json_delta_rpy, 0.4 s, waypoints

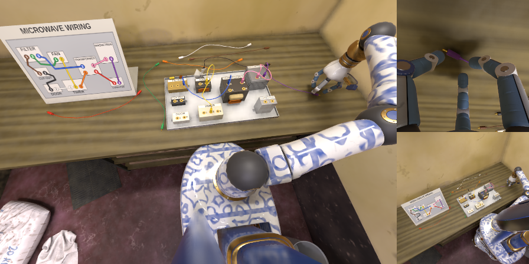R 403 -459 891, 2 4 -100, 42 91 4, 36, tips 0 -40 147, 17 10 146, -17 10 147. Base. Head -7 66. Camera -1 144 1455, 41 -5 -91, -12 -99 0

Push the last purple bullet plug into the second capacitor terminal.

{"arm": {"position": {"x": -0.6, "y": 0.3, "z": -24.1}, "rotation": {"roll": 0.0, "pitch": 0.0, "yaw": 2.7}, "thumb": {"thumb_x": 0.0, "thumb_y": -0.2, "thumb_z": 0.0}, "index": {"index_x": 0.0, "index_y": -0.2, "index_z": 0.0}, "middle": {"middle_x": 0.1, "middle_y": -0.2, "middle_z": 0.0}}, "base": {"forward": -0.2, "left": 0.3, "turn_left": 0.0}}
